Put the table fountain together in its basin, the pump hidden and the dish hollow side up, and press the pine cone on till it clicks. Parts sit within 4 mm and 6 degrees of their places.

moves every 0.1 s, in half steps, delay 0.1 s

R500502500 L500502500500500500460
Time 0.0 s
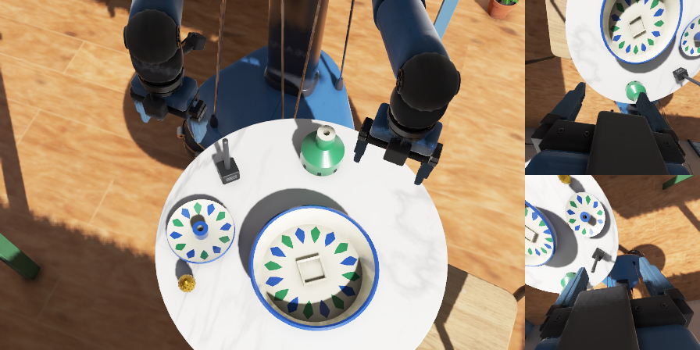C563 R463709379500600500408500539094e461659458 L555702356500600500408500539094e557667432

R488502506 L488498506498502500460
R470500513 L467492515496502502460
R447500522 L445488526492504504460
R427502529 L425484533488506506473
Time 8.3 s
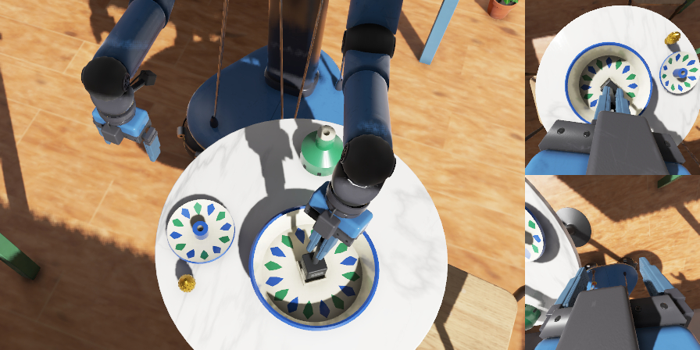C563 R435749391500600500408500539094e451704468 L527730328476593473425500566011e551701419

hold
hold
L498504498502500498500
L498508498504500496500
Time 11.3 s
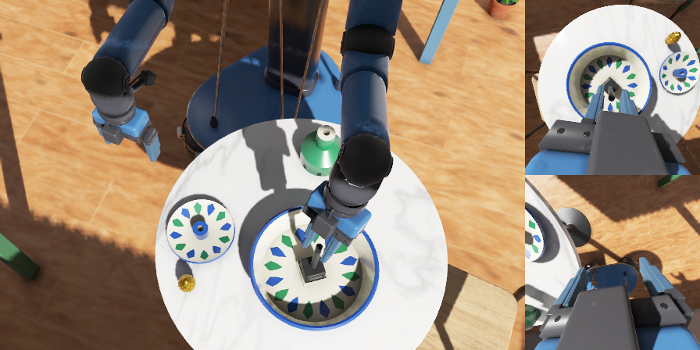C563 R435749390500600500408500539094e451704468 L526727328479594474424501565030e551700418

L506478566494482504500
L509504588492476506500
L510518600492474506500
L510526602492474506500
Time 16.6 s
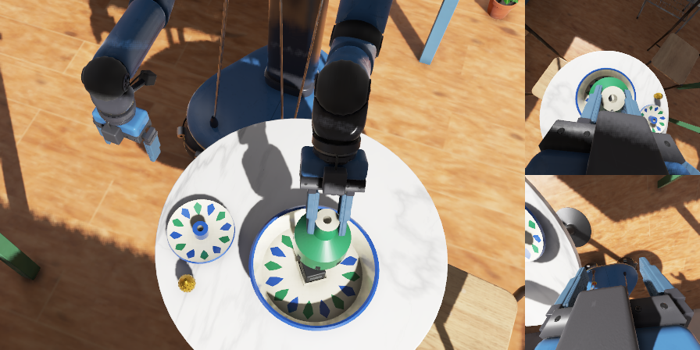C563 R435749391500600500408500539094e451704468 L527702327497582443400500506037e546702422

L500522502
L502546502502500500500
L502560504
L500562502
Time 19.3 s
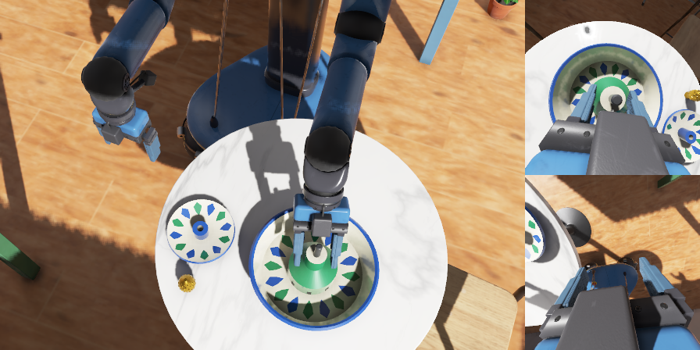C563 R435749391500600500408500539094e451704468 L527744327496583444400500506056e550708437

L502486500
L500462500
L500436500
L500414500
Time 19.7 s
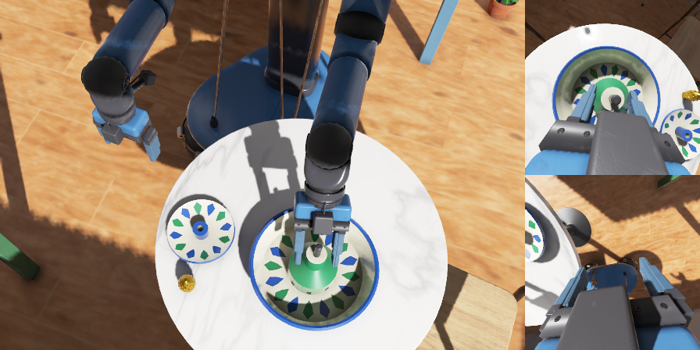C563 R435749391500600500408500539094e451704468 L527740327496582444400500506056e550708436

L490414504504502500500
L474432511508504498500
L449464520512506498500
L423498529514506499500
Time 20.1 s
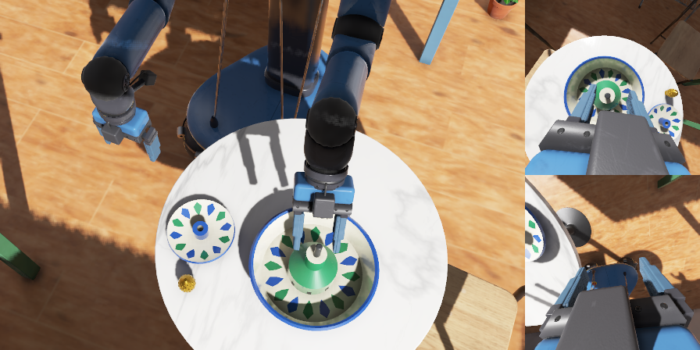C563 R435749391500600500408500539094e451704468 L524722329496584446400500507056e548706430

L409528535516506499500
L413552535516508499500
L417564533516508499500
L419566533514508499500
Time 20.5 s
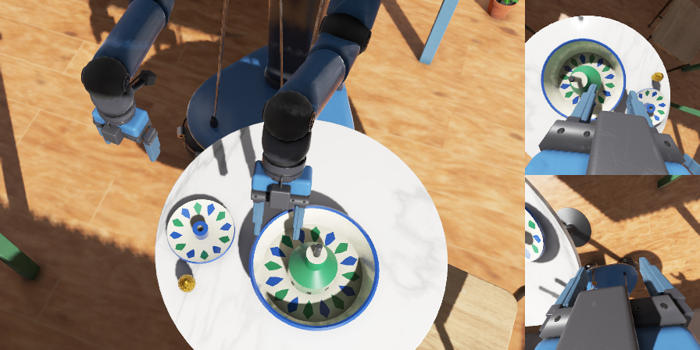C563 R435749391500600500408500539094e451704468 L506727336495590456401500513056e541704429

L419566533514508499500
L419568533516508499500
L421566533516506499500
L421564533514506499500
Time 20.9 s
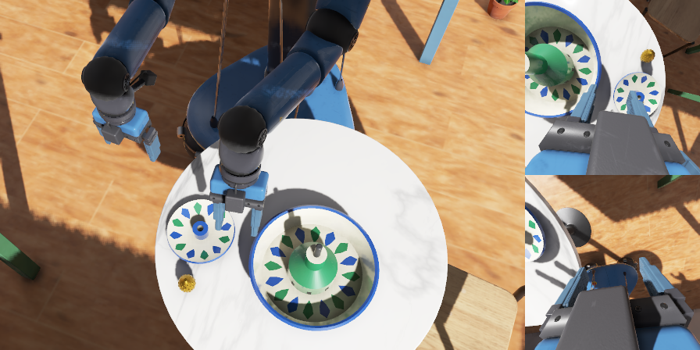C563 R435749391500600500408500539094e451704468 L488742344495594467402501518056e534702429

L431556529512506498500
L447544524508506500500
L465528515
L486512505502500500500
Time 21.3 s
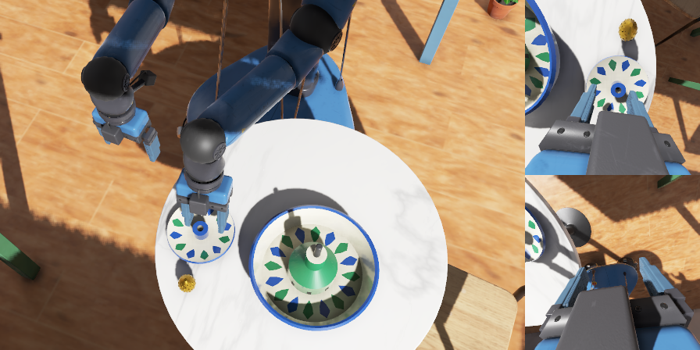C563 R435749391500600500408500539094e451704468 L474754350495597476403500522056e527698427

hold
hold
hold
hold
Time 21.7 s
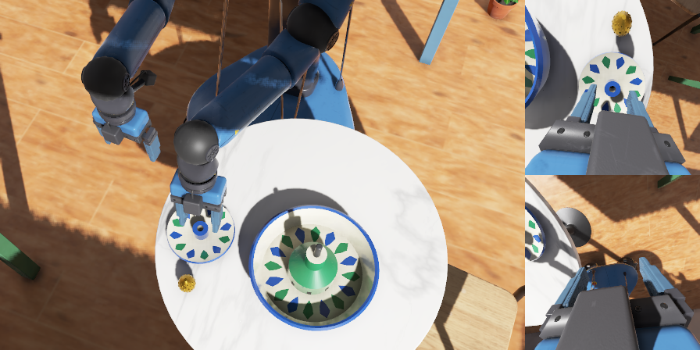C563 R435749391500600500408500539094e451704468 L472755351495597477403500522056e525698426

L500520496500502502491
L498538490
L498534490
L498522494
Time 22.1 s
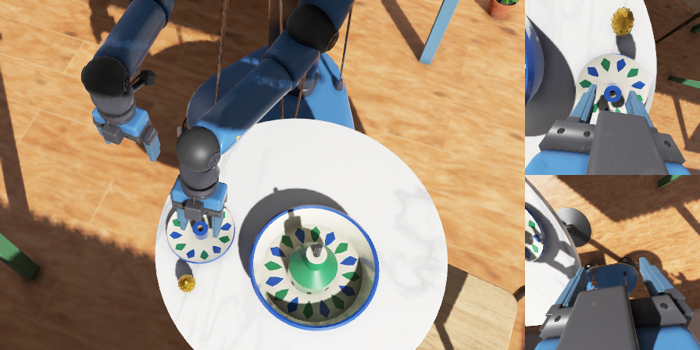C563 R435749391500600500408500539094e451704468 L472760350494597477403500523056e525697425

L498512498
L500506500500500500460
L500502500500500500460
L500500500500500500467
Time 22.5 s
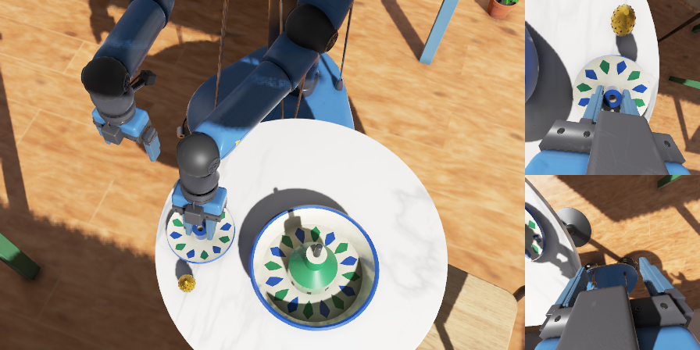C563 R435749391500600500408500539094e451704468 L471762349494597477403500523032e525696424

hold
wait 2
L500496500
L504478498
L510454496
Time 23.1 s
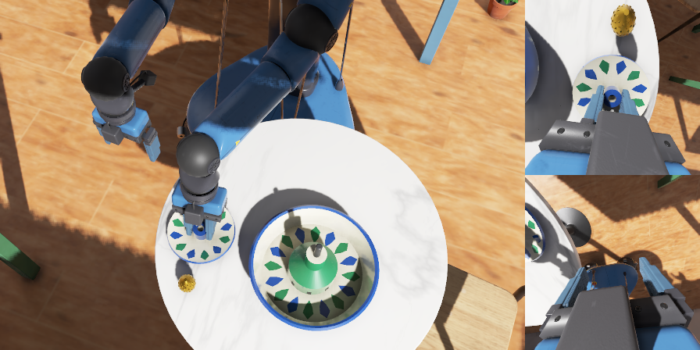C563 R435749391500600500408500539094e451704468 L471762349494597477403500523031e525696424

L526432493
L545420486
L561422480
L571430477
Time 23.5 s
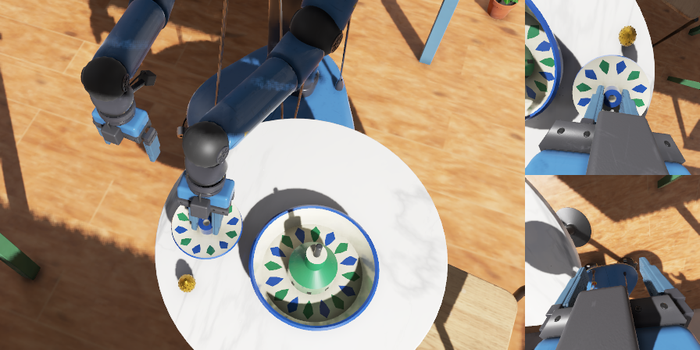C563 R435749391500600500408500539094e451704468 L477748347494597477403499523031e528698425

L575436473
L577438473
L579436473
L579436473
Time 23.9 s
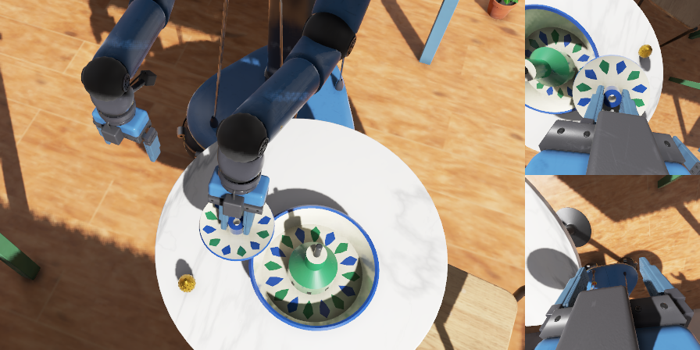C563 R435749390500600500408500539094e451704468 L493734341494597477403499523031e534698422

L581440473
L583448471
L587466469
L589486469
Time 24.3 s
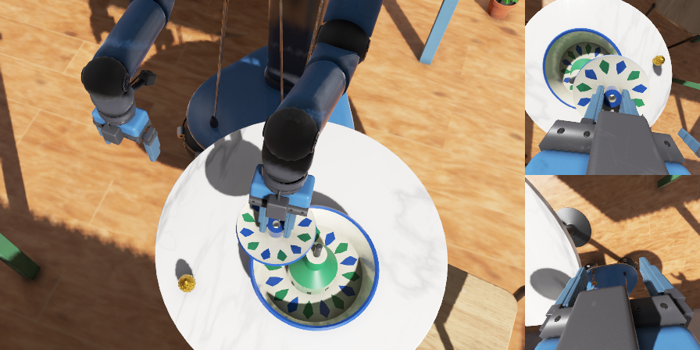C563 R435749391500600500408500539094e451704468 L510721334494597477403499523031e540696416

L575498477
L553500484
L526498491
hold
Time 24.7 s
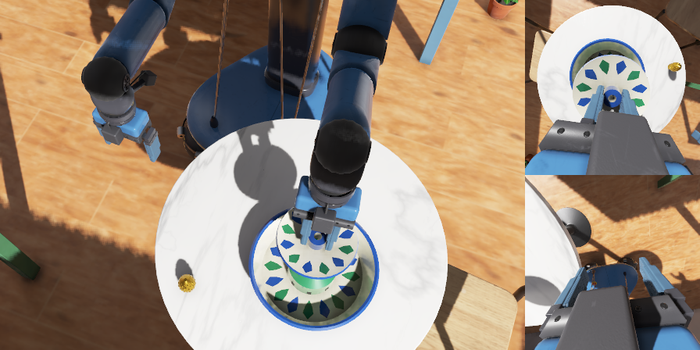C563 R435749390500600500408500539094e451704468 L526719328494597477403499523031e546695413

L500500500
hold
hold
hold
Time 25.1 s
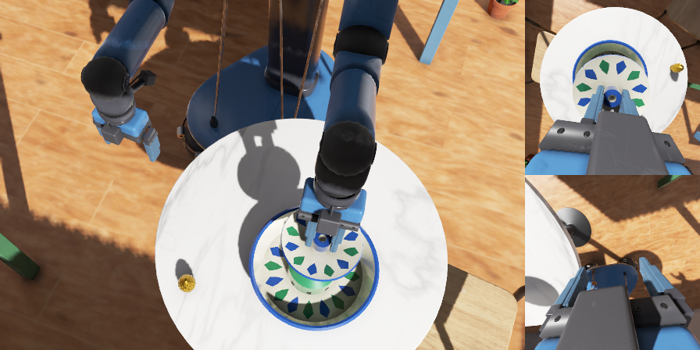C563 R435749391500600500408500539094e451704468 L527719328494597477403500523031e546695412

L500512504
L500522506
L498524504
L500524502
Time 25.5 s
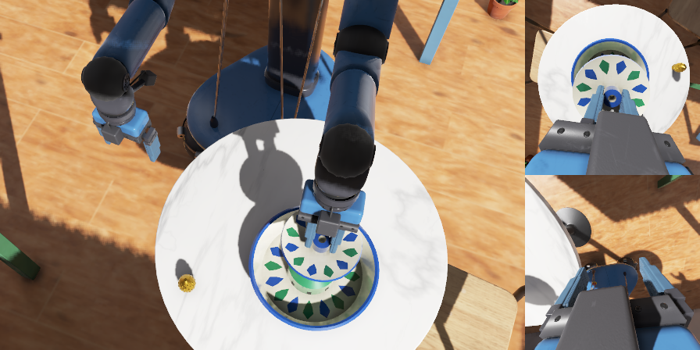C563 R435749391500600500408500539094e451704468 L527722328494597477403500523031e547696414

L500530500
L500536500
L500536500
L500532502
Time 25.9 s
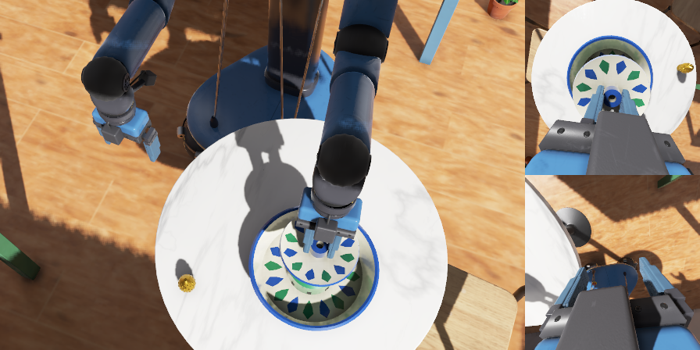C563 R435749390500600500408500539094e451704468 L527729328494597477403500523031e547697415

L500524502
L500514502
hold
L500502500
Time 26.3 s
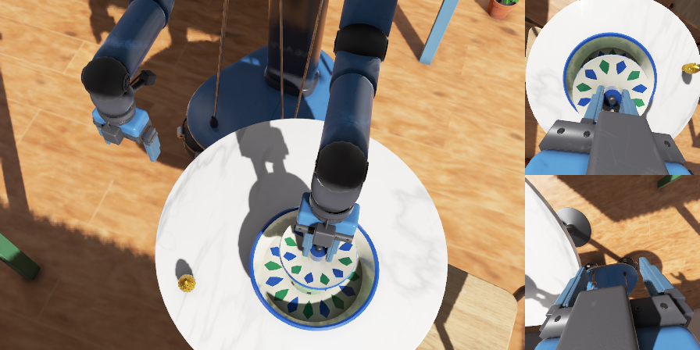C563 R435749391500600500408500539094e451704468 L527733328494597477403500523031e547699417

hold
hold
hold
L500504500500500500519
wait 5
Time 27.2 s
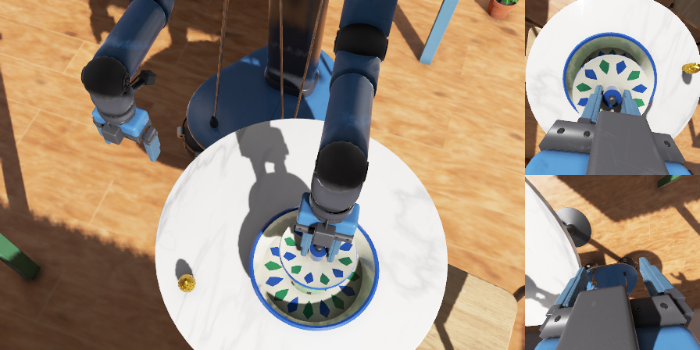C563 R435749391500600500408500539094e451704468 L527733328494597477403500523044e547699417

hold
hold
L500488500
L500464500
L492448500498502500509
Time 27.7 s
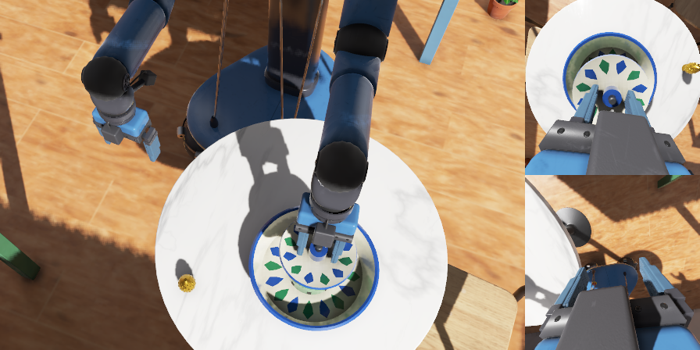C563 R435749391500600500408500539094e451704468 L527733328494597477403500523050e547698417

L480444499494504502500
L454456498492508502500
L424480497488512504500
L404504496486514503500
